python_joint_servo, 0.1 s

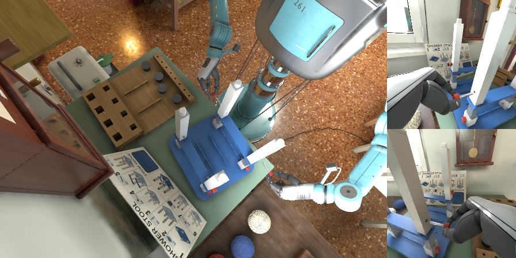R joints 15 34 -44 113 13 -43 81, 436 -64 955, 12 69 -72, 99 -16 1, 4, tips 16 33 124, 17 60 125, 7 45 63. L joints 25 43 -16 69 99 -60 -16, 499 314 966, -12 -69 -71, -98 19 -2, 4, tips 15 -32 124, 16 -58 125, 7 -45 62. Torso joints 430. Base. Camera 809 162 1732, -26 -20 -95, -75 66 7
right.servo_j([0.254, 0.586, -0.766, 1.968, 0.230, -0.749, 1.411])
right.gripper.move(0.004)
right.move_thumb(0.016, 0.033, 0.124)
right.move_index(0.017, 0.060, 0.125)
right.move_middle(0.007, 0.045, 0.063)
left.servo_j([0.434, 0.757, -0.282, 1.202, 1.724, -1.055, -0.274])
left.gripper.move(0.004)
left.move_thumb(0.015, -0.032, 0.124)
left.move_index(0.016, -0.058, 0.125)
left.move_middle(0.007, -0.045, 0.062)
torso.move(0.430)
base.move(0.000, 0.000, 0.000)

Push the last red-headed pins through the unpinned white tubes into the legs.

right.servo_j([0.241, 0.588, -0.755, 1.973, 0.239, -0.738, 1.425])
right.gripper.move(0.000)
right.move_thumb(0.018, 0.050, 0.118)
right.move_index(0.019, 0.043, 0.119)
left.servo_j([0.466, 0.727, -0.301, 1.146, 1.706, -1.049, -0.276])
left.gripper.move(0.000)
left.move_thumb(0.017, -0.049, 0.119)
left.move_index(0.019, -0.042, 0.118)
